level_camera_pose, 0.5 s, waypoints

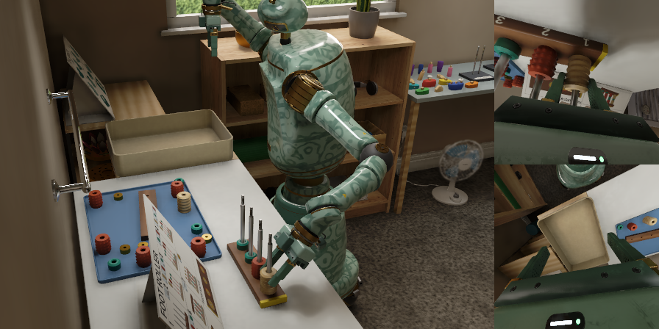R -118 522 1848, -1 100 0, 16 0 -99, 110. L 63 865 1034, -62 75 -24, 36 0 -93, 42. Base. Camera 933, 0 47 88, 100 -1 0
R470630712499600500516500401110 L516716509438575476536500407042 B500500500

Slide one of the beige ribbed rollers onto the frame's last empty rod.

L516716509438575476536500407057
